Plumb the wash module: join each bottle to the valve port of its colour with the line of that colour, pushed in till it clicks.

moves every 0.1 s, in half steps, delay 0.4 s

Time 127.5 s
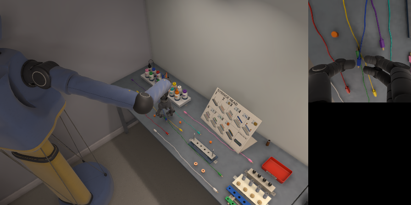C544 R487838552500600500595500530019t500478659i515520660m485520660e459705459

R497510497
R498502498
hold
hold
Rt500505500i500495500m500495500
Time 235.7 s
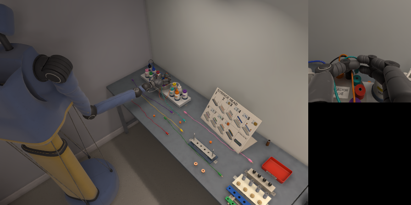C544 R499812648579512560561494421000t500489659i515503660m485509662e335802542

R502502498493500504500
R500504498495498503500
R500504498
R498508498t500512492i500490494m500488492
R498512498t500514491i500489493m500487491
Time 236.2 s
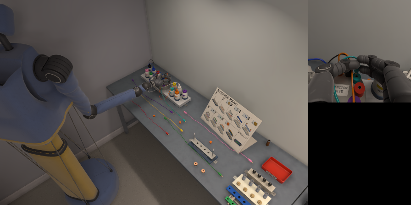C544 R500814648578519559561493421000t500489659i515503660m485509662e336801543

R498516498t500516489i500487492m500485490
R498522498t500518487i500485490m500483488
R498526498t500520486i500484489m500481487
R498530498t500521484i500483488m500480486
R500498500
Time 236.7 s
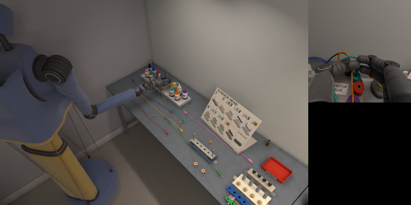C544 R500814648578520560562492422000t500490659i515503660m485510662e337801543

hold
hold
Rt500521485
hold
hold
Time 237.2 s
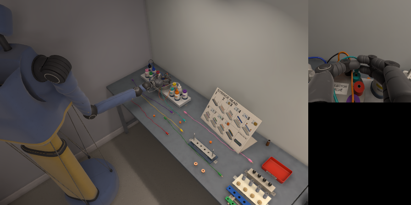C544 R500814648578521560562492422000t500490658i515503660m485509662e337801543

R495494497
R495488497
Rt500520486i500483489m500482487
Rt500517488i500486491m500484488
Rt500514491i500488493m500487491
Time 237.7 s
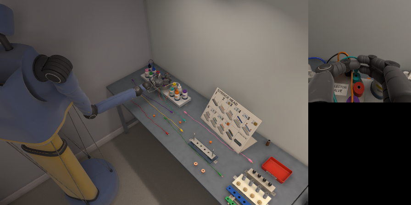C544 R500814648578520560562492422000t500490658i515503660m485509662e337801543

Rt500510494i500491495m500490493
hold
hold
R498496498498500500500
R498496498492500502500
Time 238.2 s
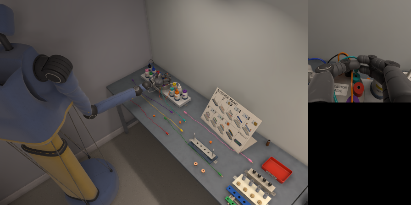C544 R500813648578521560562492422000t500490659i515503660m485509662e336801543

R498496500488500501500
R498498500488498501500
R500498498488498503500
R500498498488498503500
R498498500488498501500
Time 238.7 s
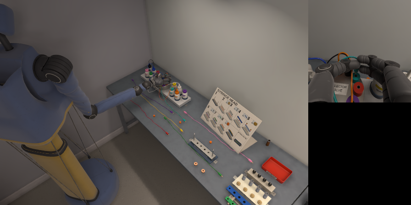C544 R500813648577523559562489422000t500490659i515503660m485509662e337801543

R498500500490498500500
R498502500494498501500
R498506498
R497512497t500513492i500490494m500488492
R497516497t500515490i500488492m500486490
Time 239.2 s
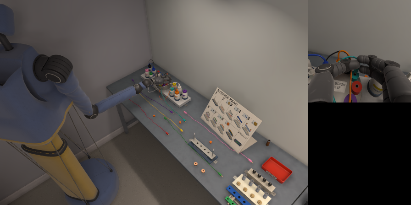C544 R500814649576531557564481426000t500490659i515503660m485509662e339801543

R497520497t500517489i500486492m500484489
R498526498t500518487i500485490m500483488
R499530496t500520485i500483489m500481486
R500498500500500500500t500521484i500482488m500480485
R499498496498500500500
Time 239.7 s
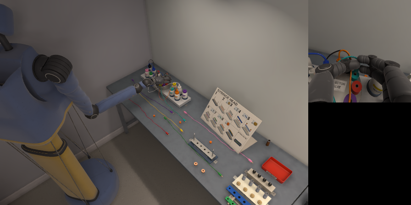C544 R500814649575531558565481426000t500490659i515503660m485509662e339801543

hold
Rt500521485m500481486
hold
hold
hold
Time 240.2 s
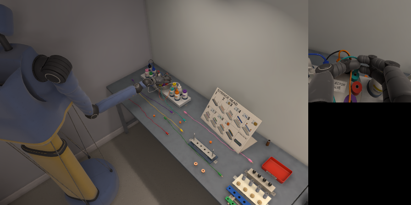C544 R501814649575532558565480426000t500490658i515503660m485509662e340801543

R495494497500502502500
R495490497
R497490497500500500500t500520486i500483489
Rt500517489i500485491m500484489
Rt500514491i500488493m500487491
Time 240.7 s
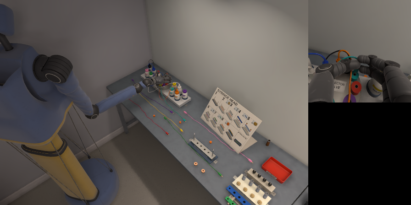C544 R500814649575532557564481426000t500491658i515503660m485509662e339801543

Rt500510493i500491494m500490492
Ri500491495
hold
hold
hold
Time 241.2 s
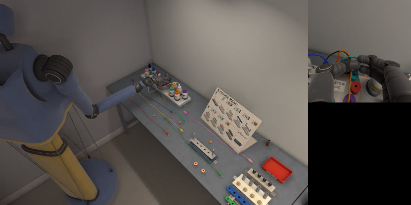C544 R500813648575532557564481426000t500490659i515503660m485509663e339801543

hold
hold
hold
hold
hold
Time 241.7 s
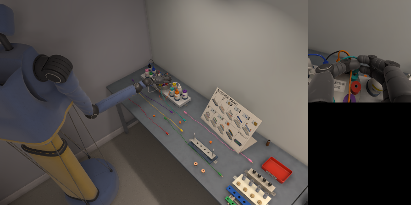C544 R500813648575532557564481426000t500490659i515503660m485510662e339801543

hold
hold
hold
R496496499
R491498498498500498500
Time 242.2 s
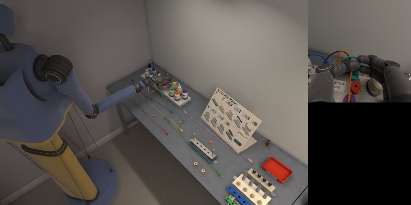C544 R500813648575532557564481426000t500490659i515503660m485510662e339801543

R491502496
R493506497
R498508498
R498508498t500512493i500490494m500488492
R498512498t500514491i500488493m500486491
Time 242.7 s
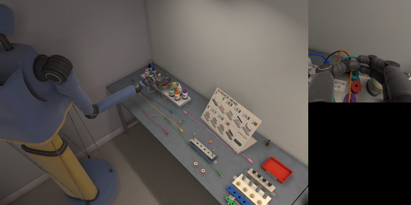C544 R499814648576532557564480426000t500490659i515503660m485510662e338801543

R500516498t500516489i500487491m500484489
R499518496t500518487i500485490m500483488
R499518496t500519486i500483489m500481487
R499520496t500521484i500482487m500479485
hold
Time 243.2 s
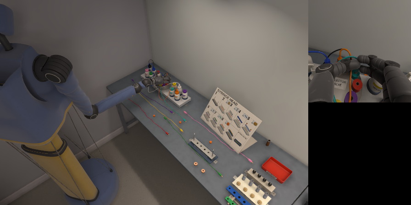C544 R499816649576532557564480426000t500490659i515503660m485510662e338801543

Ri500482488
hold
hold
R496504499m500480486
R494498501t500517487i500486490m500483488
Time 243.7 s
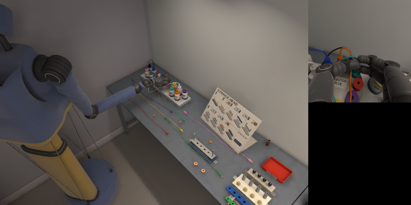C544 R499817648576532557564480426000t500491658i515504660m485510662e339802543

R494498501t500503495i500501496m500496494
Rt500492500i500512499m500507497
Rt500489502i500515501m500509498
Rt500488502i500515502m500508499
R496496499t500490502i500507501m500504500
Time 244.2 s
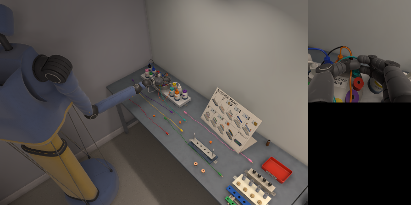C544 R499817649576532557564480426000t500491658i515504660m485510662e338802543

Rt500493501i500501500
hold
hold
Rt500499501
Rt500500501
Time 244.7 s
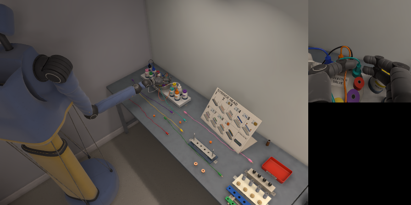C544 R498817649576532557564480426018t500478658i515519660m485519660e338802543

Rt500501501
Rt500501500
Rt500501500
hold
Rt500501500
